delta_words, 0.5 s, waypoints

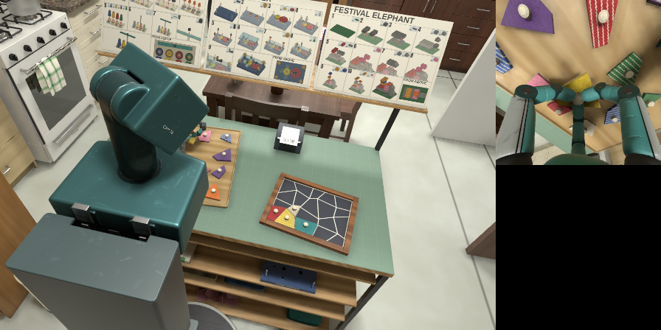R -173 880 1006, 0 100 0, -97 1 -26, 11, tips 0 -14 135, 12 7 135, -12 7 135. Base. Camera 965, 5 71 70, 100 -8 0

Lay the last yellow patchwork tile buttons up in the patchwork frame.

R right 117 down 1 near 20 tipaway 9 cw 40 tipleft 2 close 11t500510493i483491486m517490485 B500500500
